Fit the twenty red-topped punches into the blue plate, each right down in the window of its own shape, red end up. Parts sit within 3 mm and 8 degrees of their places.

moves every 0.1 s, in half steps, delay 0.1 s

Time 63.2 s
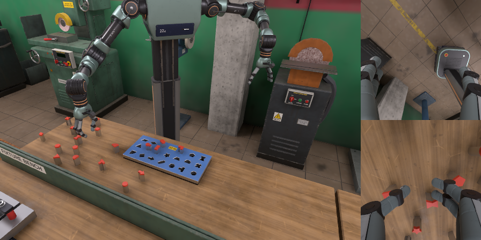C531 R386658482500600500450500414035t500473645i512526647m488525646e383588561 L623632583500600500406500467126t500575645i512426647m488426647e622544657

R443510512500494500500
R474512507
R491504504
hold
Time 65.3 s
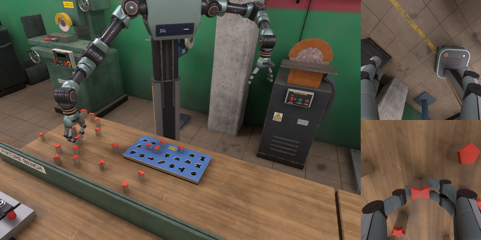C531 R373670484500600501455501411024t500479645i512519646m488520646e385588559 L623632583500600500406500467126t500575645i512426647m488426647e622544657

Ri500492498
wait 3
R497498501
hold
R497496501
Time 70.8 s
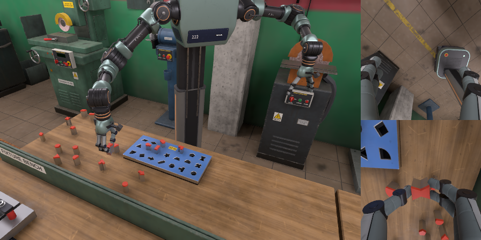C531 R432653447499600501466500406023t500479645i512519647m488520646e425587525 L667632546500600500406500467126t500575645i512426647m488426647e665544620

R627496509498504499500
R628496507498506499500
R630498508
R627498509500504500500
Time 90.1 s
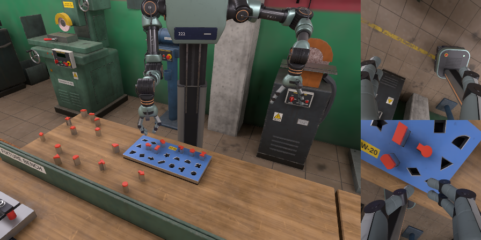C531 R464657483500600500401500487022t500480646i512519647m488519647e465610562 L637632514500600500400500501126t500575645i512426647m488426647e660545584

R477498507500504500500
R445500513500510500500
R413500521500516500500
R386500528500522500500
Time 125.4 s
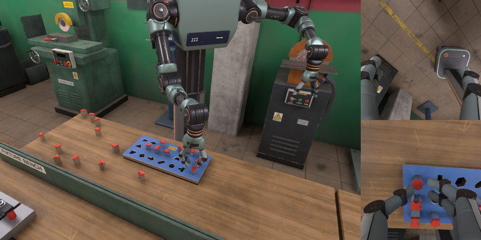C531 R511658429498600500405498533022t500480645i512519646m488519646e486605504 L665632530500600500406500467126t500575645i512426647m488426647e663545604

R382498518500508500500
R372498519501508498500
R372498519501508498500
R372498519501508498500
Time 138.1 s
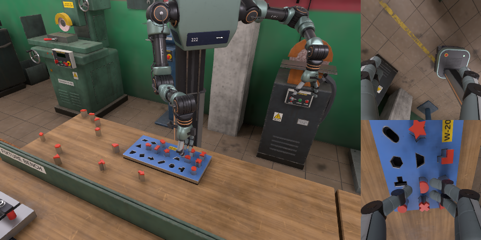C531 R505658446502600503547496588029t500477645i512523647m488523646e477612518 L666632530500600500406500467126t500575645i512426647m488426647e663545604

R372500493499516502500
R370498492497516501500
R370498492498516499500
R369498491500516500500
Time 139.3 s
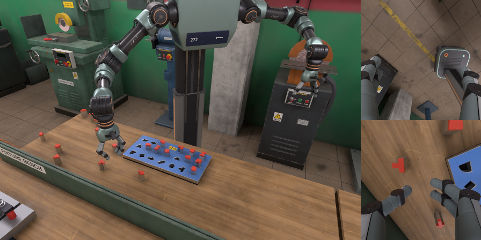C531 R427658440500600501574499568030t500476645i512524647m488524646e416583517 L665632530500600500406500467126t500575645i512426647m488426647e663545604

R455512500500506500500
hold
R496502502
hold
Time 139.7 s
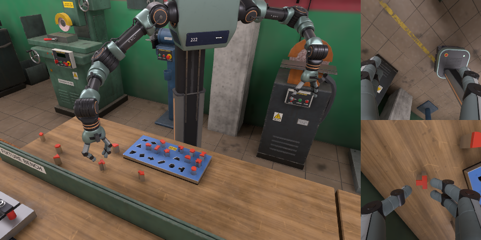C531 R416660439501600501577499564030t500476645i512524647m488524646e414581516 L665632530500600500406500467126t500575645i512426647m488426647e663545604

hold
hold
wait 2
R502498501
hold
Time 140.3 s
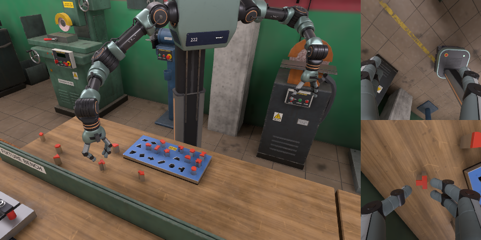C531 R416660439500600501577499564030t500476645i512524647m488524646e414581516 L665632530500600500406500467126t500575645i512426647m488426647e663545604

hold
hold
R501508503497500501500
R501518503
R500534504
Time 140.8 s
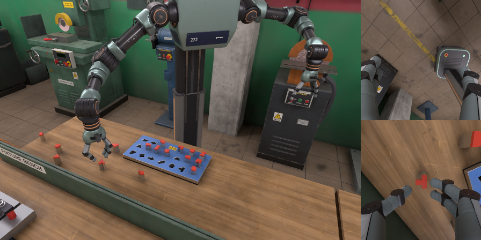C531 R416661439500600500577500564030t500476645i512524647m488524646e415582516 L665632530500600500406500467126t500575645i512426647m488426647e663545604

R499542502t500503500i500496500m500496500
R501540503t500504500i500495500m500495500
R501526503i500495500
R499512502t500504501i500495500m500495500
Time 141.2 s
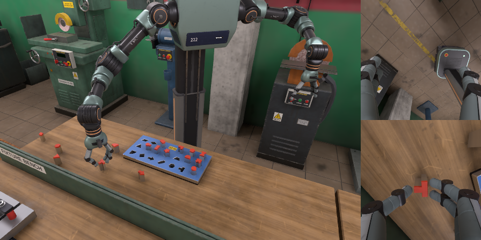C531 R416668439500600500577500564026t500478645i512521647m488521647e419586515 L665632530500600500406500467126t500575645i512426647m488426647e663545604

Rt500504501i500495500m500495500
Rt500499500i500495500m500495500
Rt500502499i500498499m500498499
Rt500507497i500495498m500496498
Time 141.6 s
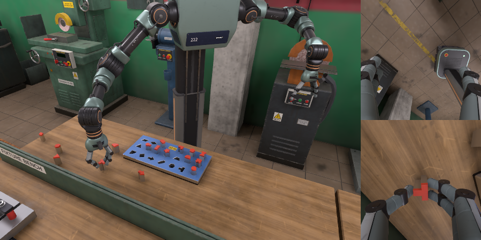C531 R416669439500600500577500564020t500480646i512518647m488518647e420587515 L665632530500600500406500467126t500575645i512426647m488426647e663545604

Rt500513495i500494497m500494497
hold
Ri500492498m500493498
Rt500510497m500492498
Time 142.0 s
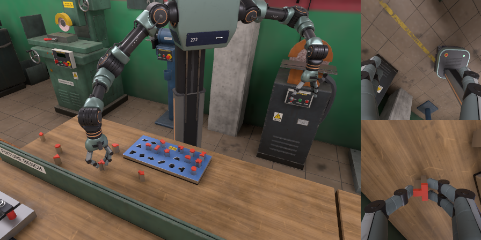C531 R416670439500600500577500564018t500482645i512517646m488517646e420587515 L665632530500600500406500467126t500575645i512426647m488426647e663545604

hold
R501496503i500492497
R502486501
R509470501500504500500
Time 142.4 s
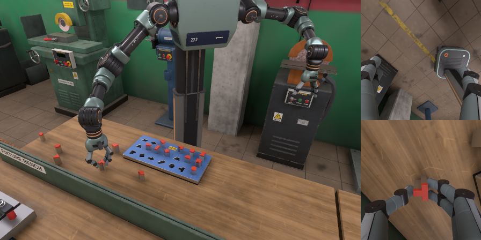C531 R416669439500600500577500564018t500481645i512517647m488517647e419587515 L665632530500600500406500467126t500575645i512426647m488426647e663545604

R531444500500512500500
R559424499500522500500
R591424498501534498500
R614440496501544498500
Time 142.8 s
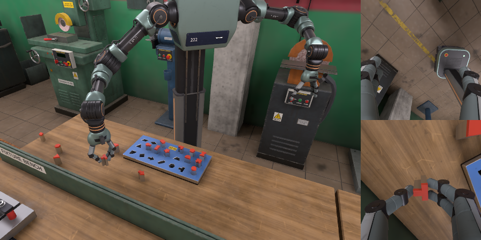C531 R424658439500600500583501555018t500481645i512517647m488517647e416583516 L665632530500600500406500467126t500575645i512426647m488426647e663545604

R626466494501548498500
R630486492499550497500
R629498494499550497500
R628498495501548498500
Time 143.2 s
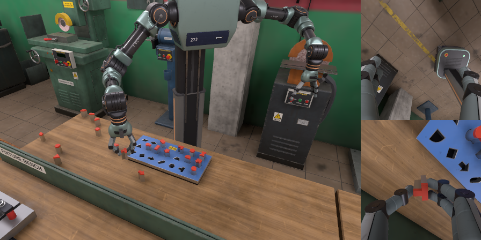C531 R450652437501600500597499525018t500481645i512517647m488517647e430595514 L665632530500600500406500467126t500575645i512426647m488426647e663545604

R627498497501548498500
R626498494499548497500
R624498495499548497500
R625498496501548498500
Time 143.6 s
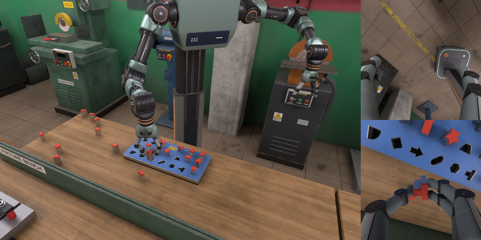C531 R476652436502600499600498490018t500481645i512517647m488517647e454606511 L665632530500600500406500467126t500575645i512426647m488426647e663545604

R616500495500544500500
R601504497498538499500
R569520499498528499500
R540536499499518497500
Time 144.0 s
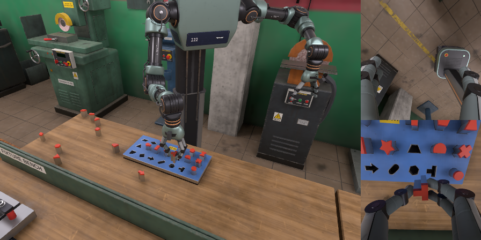C531 R500653435502600499592498461018t500481645i512517647m488517647e475609510 L665632530500600500406500467126t500575645i512426647m488426647e663545604

R514536500
R502526501
hold
hold
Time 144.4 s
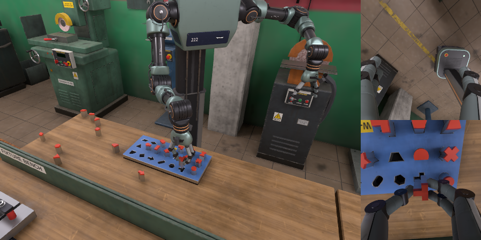C531 R503660434503600499590497456018t500481645i512517647m488517647e477609511 L665632530500600500406500467126t500575645i512426647m488426647e663545604

hold
hold
R497498501
hold
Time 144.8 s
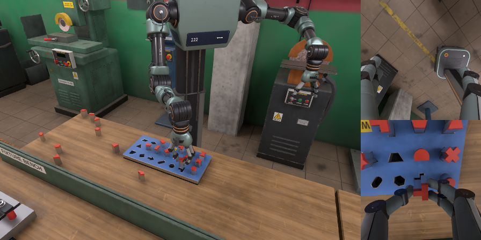C531 R503660434503600499590497457018t500481645i512517647m488517647e477609511 L665632530500600500406500467126t500575645i512426647m488426647e663545604

R497500501499500502500
R494504501
R494508501
R494510501499500502500
R497510501
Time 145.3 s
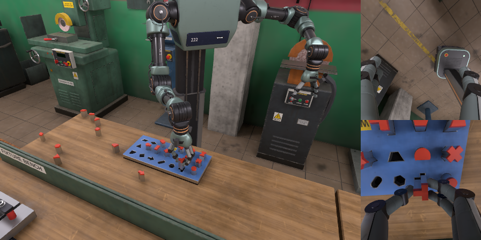C531 R503662434502600498590497457018t500481645i512517647m488517647e477609511 L665632530500600500406500467126t500575645i512426647m488426647e663545604

R497510501
R497510501
R499510502
R498512503
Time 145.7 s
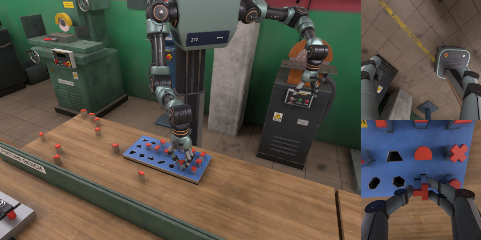C531 R503664434501600498590498457018t500481645i512517646m488517647e477609511 L665632530500600500406500467126t500575645i512426647m488426647e663545604

R496514502
R497514501
R497510501
hold
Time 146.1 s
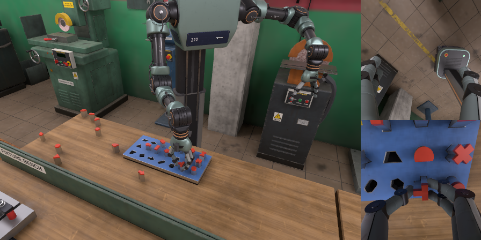C531 R503667434501600498590498457018t500482645i512517646m488517647e477609511 L665632530500600500406500467126t500575645i512426647m488426647e663545604

hold
R497500501t500508497i500494498m500494498
Rt500503499i500498499m500498499
Rt500499500i500501500m500501500
Rt500498500i500502500m500502500
Rt500497500i500503500m500503500
Rt500497500
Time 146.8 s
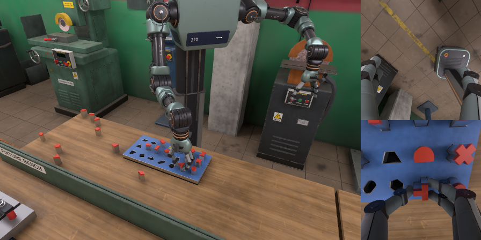C531 R503668434501600498590498457024t500479645i512520647m488520647e478609511 L665632530500600500406500467126t500575645i512426647m488426647e663545604

Rm500502500
Rt500499500i500502500m500502500
R498496503
R498482503
R496468502500502500500t500499500i500501500m500501500
R487452499
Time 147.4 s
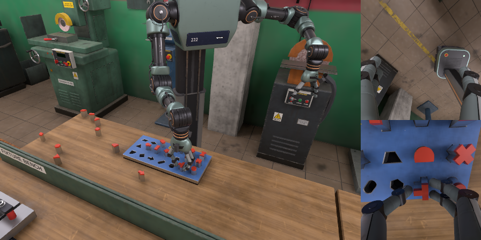C531 R503667434501600498590498457027t500477645i512522647m488522647e477609512 L665632530500600500406500467126t500575645i512426647m488426647e663545604

R471450494502504501500
R436464486502506501500
R403486477502510501500
R378496473502512501500
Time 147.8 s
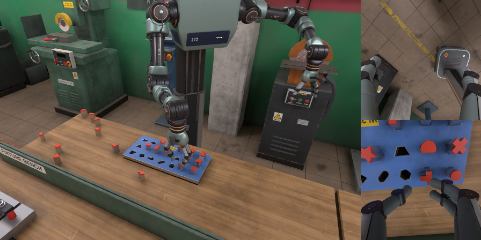C531 R497658433501600498589499454029t500477645i512522647m488522647e473608509 L666632530500600500406500467126t500575645i512426647m488426647e663545604

R373498472503512499500
R373498472502512501500
R387500474502512501500
R423506483500508500500
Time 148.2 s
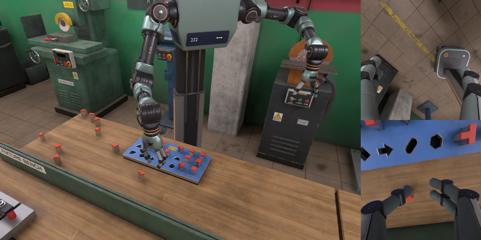C531 R469658426500600500584500446029t500476645i512522647m488522647e451601504 L665632530500600500406500467126t500575645i512426647m488426647e663545604

R456512491500504500500
R481510497
hold
hold
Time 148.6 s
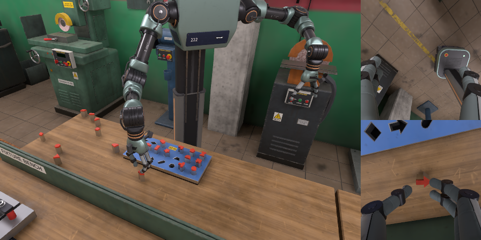C531 R461660424500600500582500443029t500476645i512522647m488522647e448599502 L665632530500600500406500467126t500575645i512426647m488426647e663545604

hold
R501508506
R501518506
R501534506500502500500
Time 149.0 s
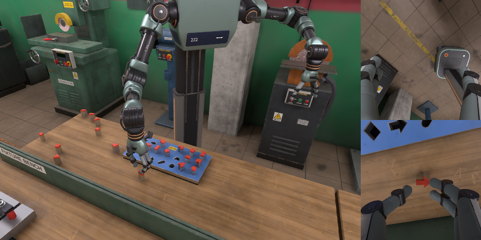C531 R461662424500600500582500443029t500476645i512522647m488522647e448600503 L665632530500600500406500467126t500575645i512426647m488426647e663545604

R501542503t500504500i500496500m500495500
R499536502t500505500i500495500
R499526502i500495500m500494500
Rt500505500i500495500m500494500
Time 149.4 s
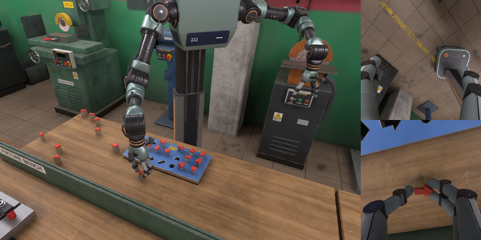C531 R461668425500600500582500443022t500480645i512519647m488519647e451601503 L665632530500600500406500467126t500575645i512426647m488426647e663545604

Rt500505500i500495500m500500499
Rt500499500i500495500m500501500
Rt500503499i500498499m500496499
R499500502t500506498i500495498m500492498
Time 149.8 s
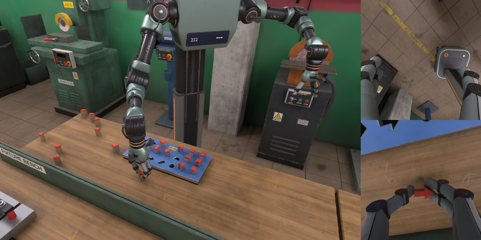C531 R461669425500600500582500443019t500481646i512516647m488518647e451601503 L665632530500600500406500467126t500575645i512426647m488426647e663545604

Rt500509497m500491498
Ri500495498
Ri500495498
Rt500508497
hold
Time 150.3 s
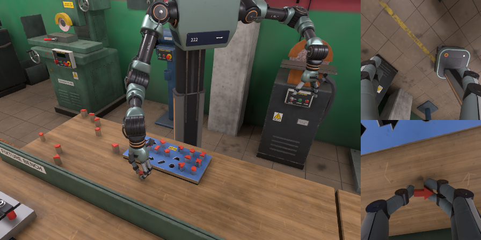C531 R461670425500600500582500443016t500482645i512515647m488516647e451601503 L665632530500600500406500467126t500575645i512426647m488426647e663545604

R499496502
R499484506
R500468514498498499500
R508442540498492499500
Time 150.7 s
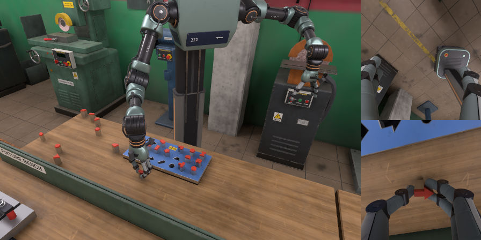C531 R461668425500600500582500443016t500483645i512516647m488516647e451601503 L665632530500600500406500467126t500575645i512426647m488426647e663545604

R516424569500488500500
R520428595500486500500t500509497i500493498m500492497
R524448609500484500500t500511496m500491497
R522486596502484501500i500492497
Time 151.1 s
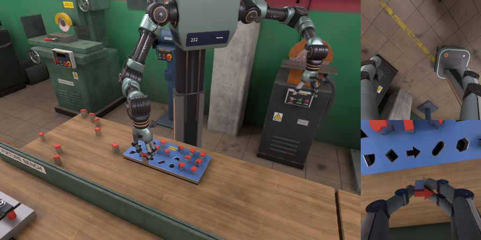C531 R465655440500600499587500450016t500483645i512515647m488516647e441602514 L665632530500600500406500467126t500575645i512426647m488426647e663545604

R515522566503488499500
R509538534
R503532511
R499516502
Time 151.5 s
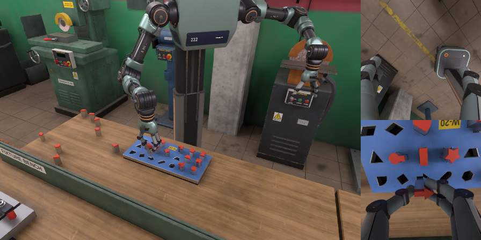C531 R468658452499600500590501456015t500483645i512515646m488516647e437604525 L665632530500600500406500467126t500575645i512426647m488426647e663545604

hold
hold
hold
hold
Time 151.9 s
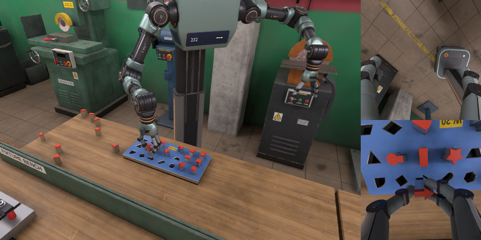C531 R468660452500600500590500456015t500483645i512515646m488516647e438604525 L665632530500600500406500467126t500575645i512426647m488426647e663545604

R499504502497500501500
R498508499496500500500
R497510501
R497510501497498498500
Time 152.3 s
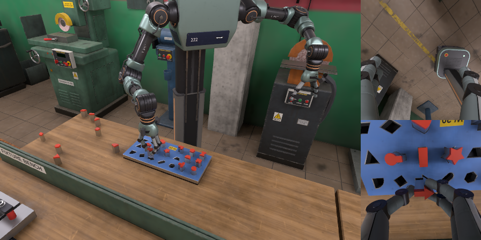C531 R468661452500600498590500456015t500483645i512515646m488516647e438605526 L665632530500600500406500467126t500575645i512426647m488426647e663545604

R497510501
R497510501
R499510502
R499512502
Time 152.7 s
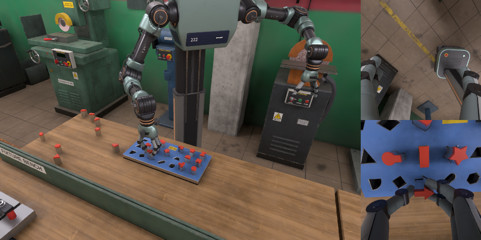C531 R468664451500600497590498457015t500483645i512515646m488516647e438605527 L665632530500600500406500467126t500575645i512426647m488426647e663545604

R499514502
R499514502
R499510502
R499506502
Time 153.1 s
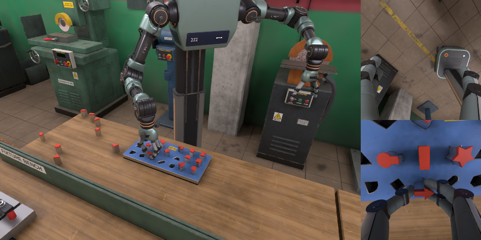C531 R468667452500600497590498457015t500483645i512515646m488516647e439606528 L665632530500600500406500467126t500575645i512426647m488426647e663545604

R499502502
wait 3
Rt500508497i500494498m500493498
Rt500503499i500498499m500498499
Rt500499500i500501500m500501500
Rt500498500i500502500m500502500
Rt500497500i500503500m500503500
Rt500497500i500503500m500503500
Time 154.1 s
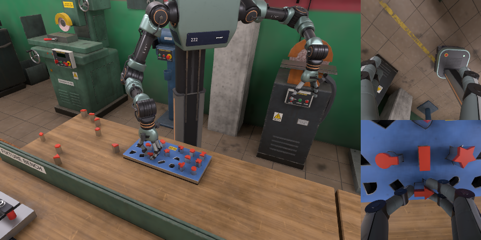C531 R468668452500600497590498457020t500481645i512517647m488518647e440606528 L665632530500600500406500467126t500575645i512426647m488426647e663545604

Ri500503500m500503500
Rt500499500
R499496502
R497480501502494501500
R497462501504488500500
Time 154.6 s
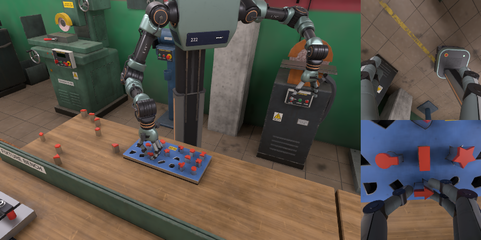C531 R468666452500600498591499458025t500479646i512520647m488521647e439606527 L665632530500600500406500467126t500575645i512426647m488426647e663545604

R497452501504490500500
R499454502
R499470502
hold
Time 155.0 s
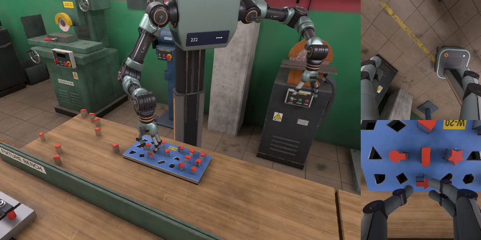C531 R468658452500600500593500462025t500479646i512520647m488521647e437604525 L665632530500600500406500467126t500575645i512426647m488426647e663545604

hold
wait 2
B500500499
B500504493
B500511480
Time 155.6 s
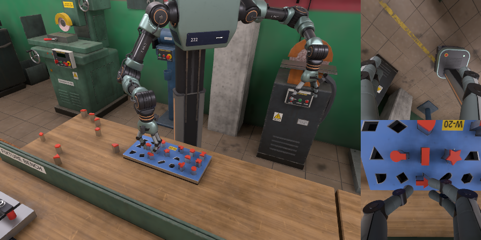C531 R468658452500600500592500462025t500479646i512520647m488521647e437604525 L665632530500600500405500467126t500575645i512426647m488426647e663545604

B501520464
R502496504 B502527450
B502533439
B502537431
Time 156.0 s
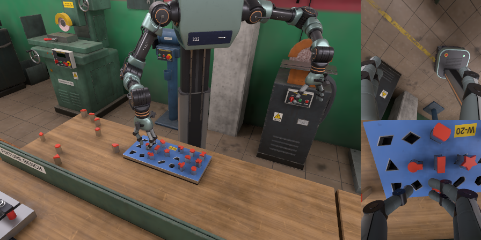C531 R461658463500600500587500450025t500479646i512520647m488521647e440604540 L667632514500600500402500480126t500575645i512426647m488426647e676545588

B503540424
B504540424
B503539425
B503538429
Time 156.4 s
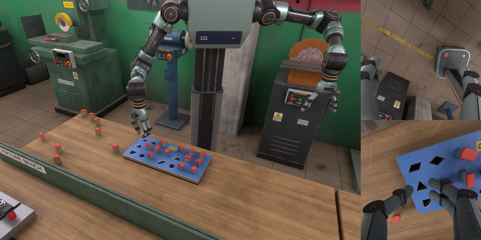C531 R455658481500600500575500434025t500479646i512520647m488521647e447604557 L667632492500600500400500499126t500575645i512426647m488426647e687545566

B502533438
B502528447
B501521459
B501513475
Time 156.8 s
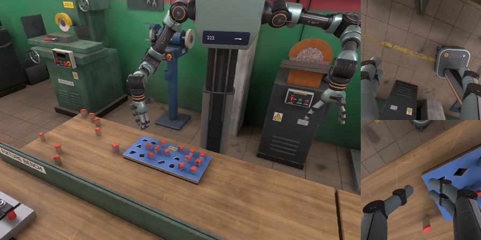C531 R452658497500600500563500422025t500479646i512520647m488521647e458604576 L663632471500600500401500516126t500575645i512426647m488426647e696545540

hold
hold
hold
hold
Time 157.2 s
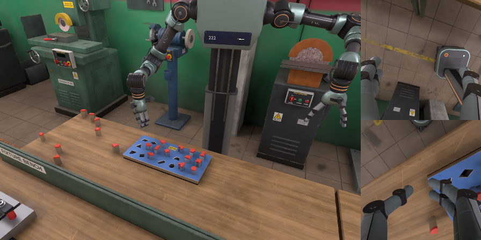C531 R451658500500600500561500420025t500479646i512520647m488521647e461603579 L661632468500600500402500519126t500575645i512426647m488426647e697545533

hold
hold
hold
hold
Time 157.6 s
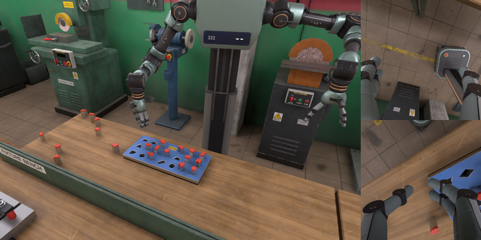C531 R451658500500600500561500420025t500479646i512520647m488521647e461604579 L661632468500600500402500519126t500575645i512426647m488426647e697545533

hold
Rt500501500i500499500m500498499
R491498506500502500500t500503499i500498499m500497499
R483498513500504500500t500506498i500495499m500494498
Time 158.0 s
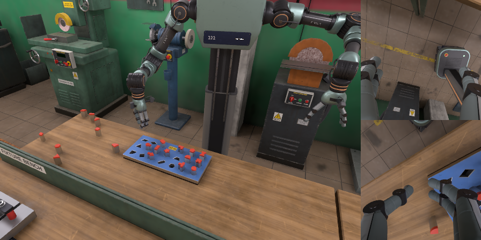C531 R451658500500600500561500420024t500479646i512520647m488520647e461604579 L661632468500600500402500519126t500575645i512426647m488426647e697545533

R458500526500512500500t500502500i500499500m500499500
R432500537500518500500t500499501
R404498551500524500500
R390500559498528499500
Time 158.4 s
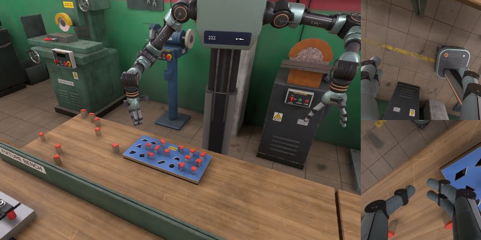C531 R438658507500600500551501414020t500481645i512518646m488518646e449594586 L661632468500600500402500519126t500575645i512426647m488426647e697545533

R385500563498532499500
R385498563500532500500
R385496563500532500500
R389498560500530500500
